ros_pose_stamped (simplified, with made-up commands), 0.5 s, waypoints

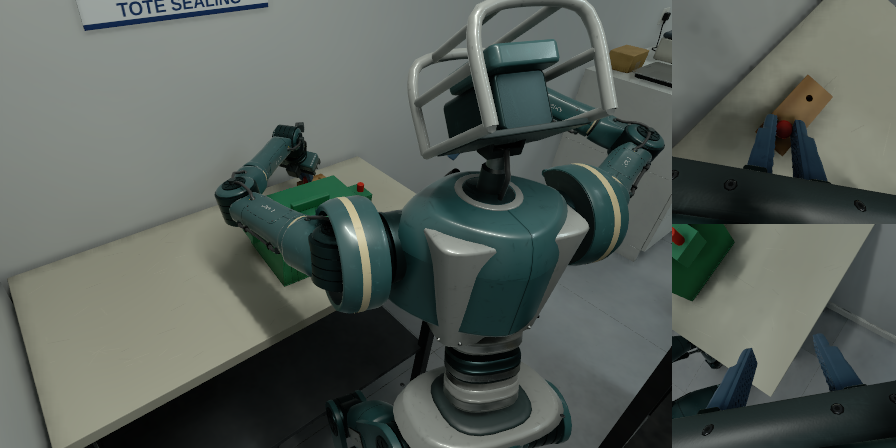R 479 -219 198, 22 45 -86, 89 -46 -1, 60. L 676 131 49, 42 -33 -85, -64 -77 -2, 16. Base. Camera -469 404 763, 76 -25 -60, -29 -96 3
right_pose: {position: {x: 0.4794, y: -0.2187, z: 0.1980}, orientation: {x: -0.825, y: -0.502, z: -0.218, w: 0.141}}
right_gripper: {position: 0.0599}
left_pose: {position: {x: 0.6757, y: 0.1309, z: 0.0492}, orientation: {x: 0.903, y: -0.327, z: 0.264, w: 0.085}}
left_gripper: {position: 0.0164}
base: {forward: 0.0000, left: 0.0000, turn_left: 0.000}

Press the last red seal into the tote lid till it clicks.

left_pose: {position: {x: 0.6755, y: 0.1312, z: 0.0849}, orientation: {x: 0.903, y: -0.327, z: 0.264, w: 0.085}}
left_gripper: {position: 0.0004}
